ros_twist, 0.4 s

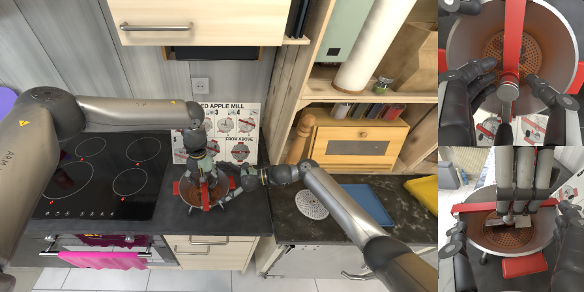R 541 -9 95, 8 94 -33, 99 -4 14, 126, tips 0 -76 145, 23 74 147, 0 74 147, -23 75 146. L 546 60 93, -6 -6 -100, -12 99 -5, 42, tips 0 31 145, 23 -29 147, 0 -29 147, -23 -29 147. Base. Camera 136 -2 699, 71 0 -71, 0 -100 0

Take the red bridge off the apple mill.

right_twist: {linear: {x: 0.000, y: 0.000, z: 0.000}, angular: {x: 0.00, y: 0.00, z: 0.00}}
right_gripper: {position: 0.126}
right_thumb: {thumb_x: 0.000, thumb_y: 0.000, thumb_z: 0.000}
right_index: {index_x: 0.000, index_y: 0.000, index_z: 0.000}
right_middle: {middle_x: 0.000, middle_y: 0.000, middle_z: 0.000}
right_ring: {ring_x: 0.000, ring_y: -0.003, ring_z: 0.001}
left_twist: {linear: {x: 0.000, y: -0.004, z: -0.023}, angular: {x: -0.02, y: 0.00, z: 0.02}}
left_gripper: {position: 0.038}
left_thumb: {thumb_x: 0.000, thumb_y: -0.008, thumb_z: -0.001}
left_index: {index_x: 0.000, index_y: 0.009, index_z: 0.000}
left_middle: {middle_x: 0.000, middle_y: 0.009, middle_z: 0.000}
left_ring: {ring_x: 0.000, ring_y: 0.009, ring_z: 0.000}
cmd_vel: {linear: {x: 0.000, y: 0.000}, angular: {z: 0.000}}
